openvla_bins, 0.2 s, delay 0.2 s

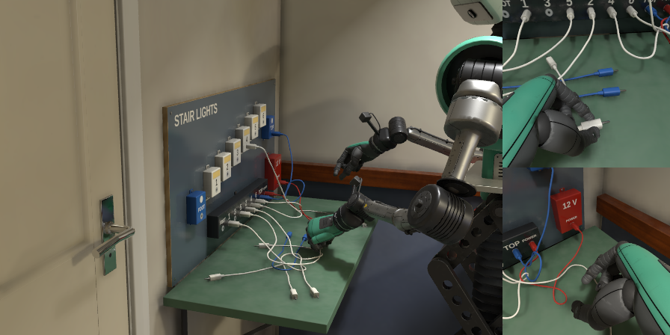R 269 20 1809, -58 82 3, -27 -23 93, 14, tips 15 27 124, 16 68 125, 6 43 74, -10 40 66, -22 39 60. L 193 208 1638, 9 65 75, 99 4 -16, 1, tips 17 -35 124, 17 -57 126, 6 -44 68, -10 -40 61, -21 -39 55. Base. Camera 1389, 1 -97 -23

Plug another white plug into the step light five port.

128 128 128 128 128 128 37 128 128 128 128 128 128 128 128 128 128 128 128 128 128 128 129 92 120 128 122 123 0 127 135 130 126 121 130 128 128 126 128 128 128 128 127 127 128 128 128
